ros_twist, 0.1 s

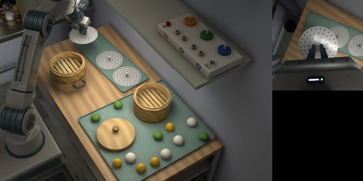R 568 454 180, 26 18 -95, 54 -84 -1, 16. Base. Camera -55 -1014 1442, 37 56 -74, 85 -53 2

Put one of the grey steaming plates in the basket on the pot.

twist: {linear: {x: -0.175, y: -0.138, z: 0.011}, angular: {x: 0.00, y: 0.00, z: 0.00}}
gripper: {position: 0.000}
cmd_vel: {linear: {x: 0.000, y: 0.000}, angular: {z: 0.00}}
